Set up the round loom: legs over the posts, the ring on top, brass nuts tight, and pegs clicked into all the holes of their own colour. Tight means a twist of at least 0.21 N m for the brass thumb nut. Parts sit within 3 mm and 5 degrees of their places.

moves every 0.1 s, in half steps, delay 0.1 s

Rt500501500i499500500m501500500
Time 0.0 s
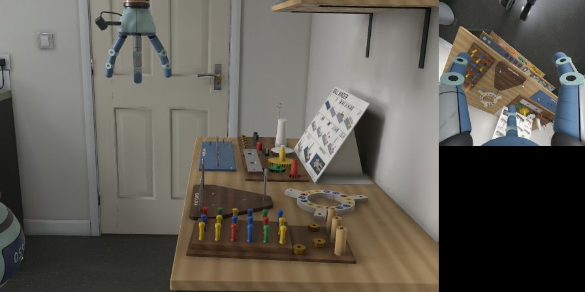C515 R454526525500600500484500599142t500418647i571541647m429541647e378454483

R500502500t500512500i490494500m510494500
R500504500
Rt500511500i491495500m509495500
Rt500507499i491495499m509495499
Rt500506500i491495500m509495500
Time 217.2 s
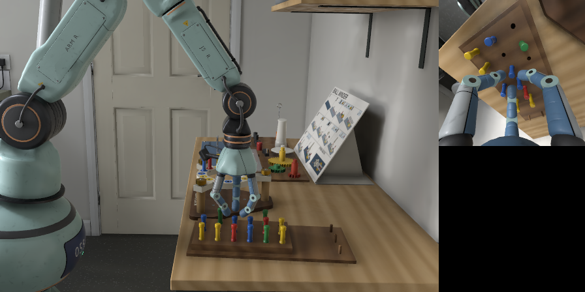C515 R513599496500600500590500544025t500480646i518510647m482510647e455471495

hold
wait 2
R500516500t500504500i496498500m504497500
R498530501502500499500
R498524501i496498500m504497500
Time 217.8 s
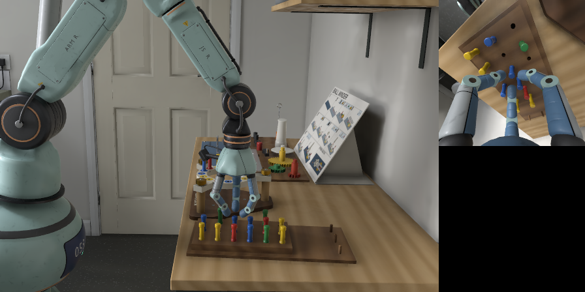C515 R513600496500600500590500544024t500480646i517510647m483510647e456472495

R500508500t500504501i495497500m505498500
Rt500504501m505498500
Rt500504500i495497500m505498500
Rt500506500i495497500m505497500
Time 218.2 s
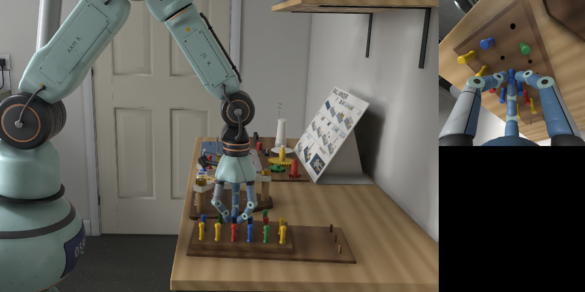C515 R513604497500600501590499544013t500485647i512507647m488507647e458473495

R500496500t500503498i497498498m503498498
R500474500t500508496i491495494m509494494
R502450506t500512493i485491489m515491489
R503434534t500513493i483491489m516490489
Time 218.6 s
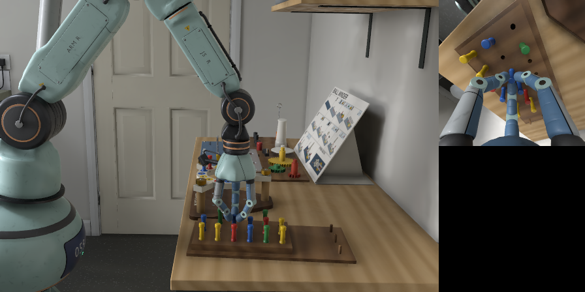C515 R512603497500600501590500544009t500487647i511506647m490506647e456472495

R507432565i484491490
R510444592
R512462605500502500500
R512470609
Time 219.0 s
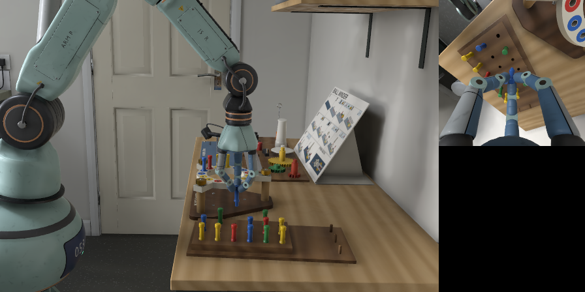C515 R514588509501600500590499544007t500488646i510506646m491506646e449467499

R512472609
R512472609501502502500
R512472612
R512470609
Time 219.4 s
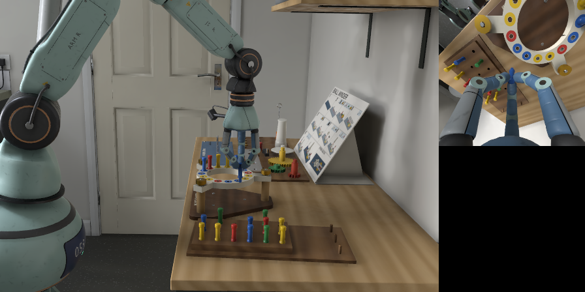C515 R517581533500600500590500543007t500488646i510506646m491506646e450469507

R511474608
R511488603
R510504592
R507526558
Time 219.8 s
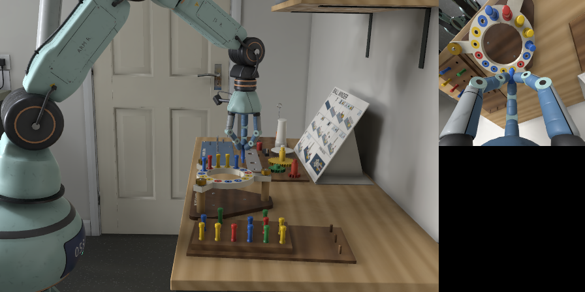C515 R519576554500600500591500542007t500488646i510506646m491506646e454473517

R502540525
R501528504
R500510500
R499502498500502500500
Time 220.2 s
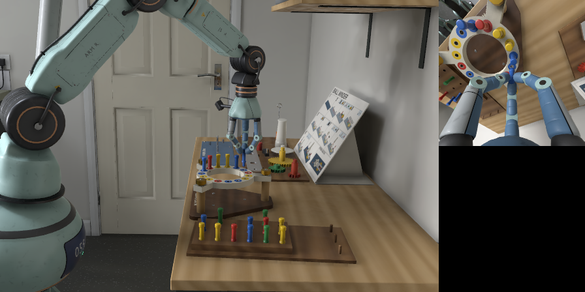C515 R521582565500600500591500542007t500488646i510506646m491506646e457478522

hold
hold
hold
hold
R503508501499500503500
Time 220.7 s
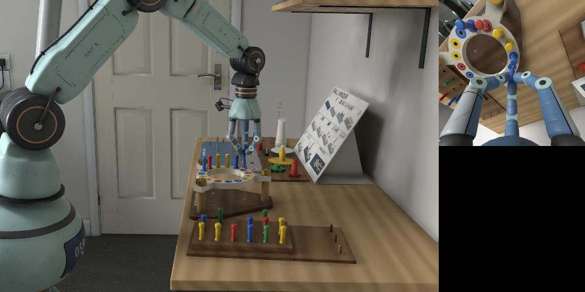C515 R521582565500600500591500542007t500488646i510506646m491506646e457478522

R503518501
R503524501
R500522500
R500524500
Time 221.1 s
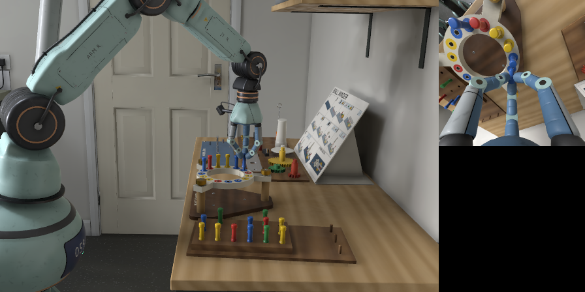C515 R521585565499600500591501542007t500488646i510506646m491506646e459480523

R500528500
R500524500
R500512500i486491491m514491491
R500504500
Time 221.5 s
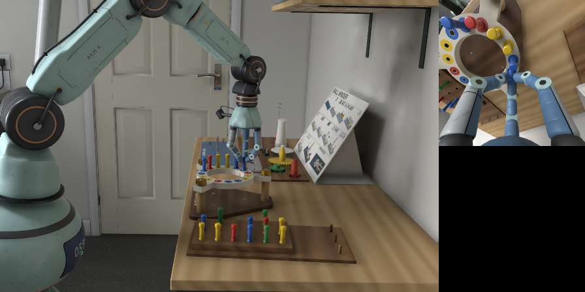C515 R521588565499600500591501542007t500488646i510506646m491505646e460481523

R500496500i485491491m515491491
R500494500
hold
hold
Rt500510495i488493493m512493493
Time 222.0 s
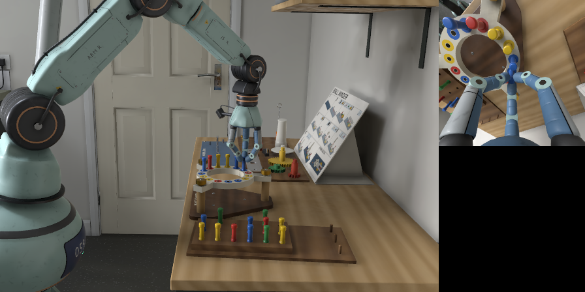C515 R521587565499600500591501542007t500488646i510506646m491506646e460481523

R502490499t500503499i496498498m504498498
R499470496t500499500i501501500m499501500
R496454486t500497500i503502500m497501500
R481470453t500494500i505503500m494503500
R468498418t500493500i507504500m492504500
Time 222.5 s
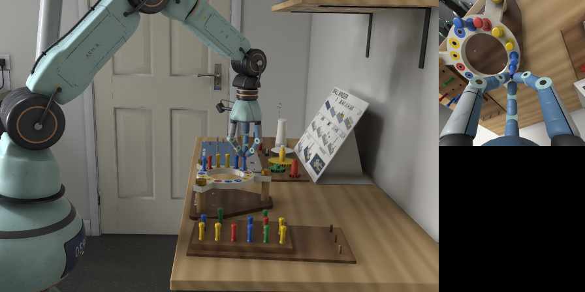C515 R521583565499600500591501542007t500488646i510506646m491506646e458478521

R464512402i506503500
R461518398t500497500
R460520397i502501501m498501501
R461522398500502500500
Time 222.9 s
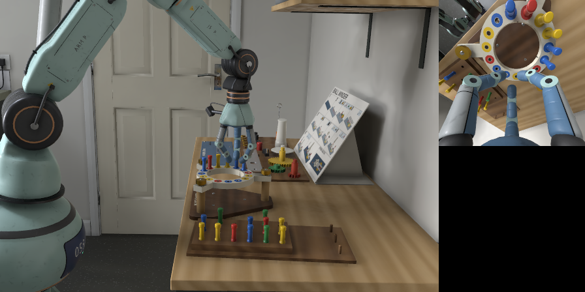C515 R513583544499600500591501542023t500480646i517510646m483510646e451470511

R461522398
R461520398497502499500
R460520397
R461522398
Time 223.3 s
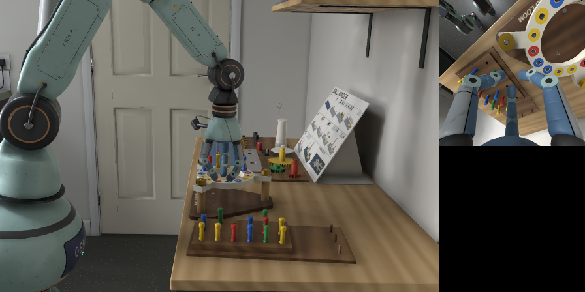C515 R504588522500600501592500540025t500479646i518510647m482510647e445465503

R464524402500500500500
R466528409
R479536442
R492540477
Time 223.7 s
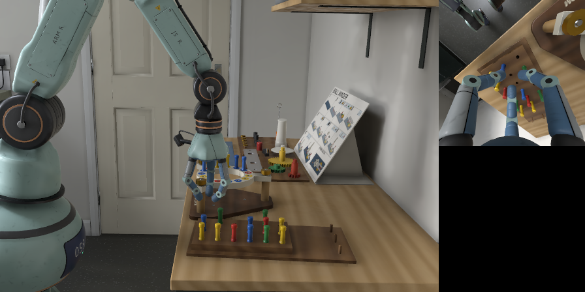C515 R496594500500600501592500540025t500479646i518510647m482510647e441463496

R498528494
hold
hold
hold
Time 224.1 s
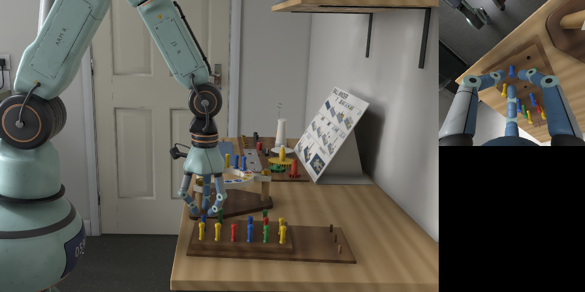C515 R495599497500600500592500540025t500479646i518510647m482510647e445465495

R501500502
hold
hold
R500510500499502498500t500505500i495497500m505497500
